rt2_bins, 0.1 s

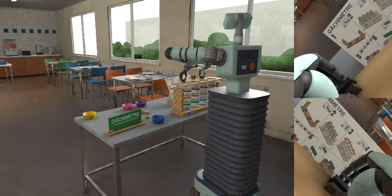R 512 -175 286, -6 -1 -100, 99 15 -6, 15, tips 12 26 104, 16 53 105, 3 54 105. L 472 96 285, -7 -1 -100, -99 -13 7, 15, tips 12 -26 104, 15 -53 105, 3 -54 105. Base. Camera -1027 1380 621, 83 -50 -25, -51 -86 -1

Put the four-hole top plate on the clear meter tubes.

0 127 129 127 128 128 128 253 128 128 128 128 128 128 128 128 128 127 129 128 128 128 128 254 128 128 128 128 128 128 128 128 128 128 128 128
